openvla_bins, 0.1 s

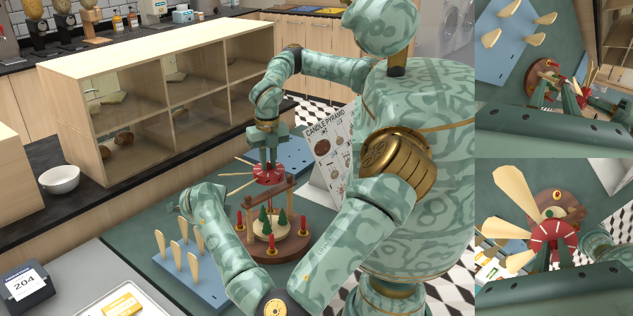R 90 19 1178, 6 87 48, 95 -20 22, 17. L -46 139 1050, 14 21 97, 19 -96 19, 30. Base. Camera 853, -7 -88 -48

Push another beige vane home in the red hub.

128 128 128 128 128 128 0 124 134 126 122 124 140 70 128 128 128
